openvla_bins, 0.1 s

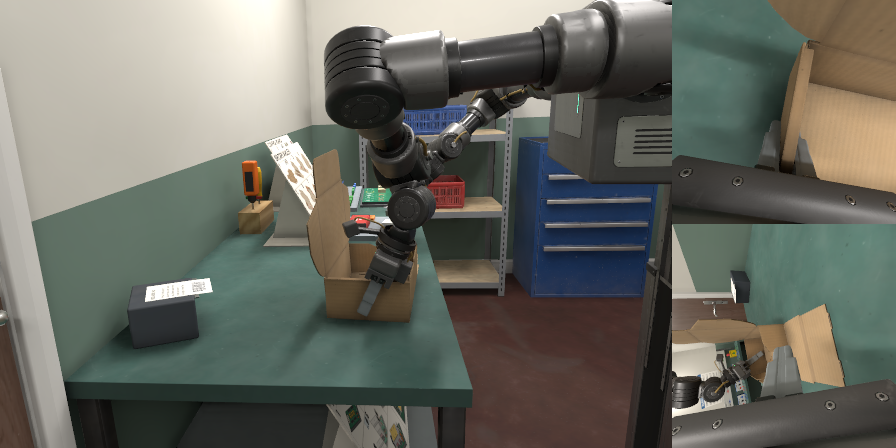R 145 -32 1271, -57 64 -52, 15 70 70, 0. L 55 153 893, -37 88 32, 24 -24 94, 10. Base. Camera 396, -4 -97 -24

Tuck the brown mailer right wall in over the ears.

132 140 134 125 128 128 0 128 128 128 128 128 128 20 128 128 128
